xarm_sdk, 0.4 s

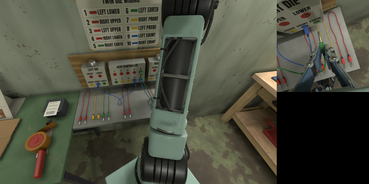R 428 -395 201, 27 -13 -95, -43 -90 0, 12. Camera -12 95 750, 58 -34 -74, -50 -87 0
arm.set_servo_cartesian([427.6, -394.7, 200.9, -180.0, -17.5, -25.6])
arm.set_gripper_position(72)

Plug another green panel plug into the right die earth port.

arm.set_servo_cartesian([450.5, -409.3, 143.7, -180.0, -18.1, -21.0])
arm.set_gripper_position(0)
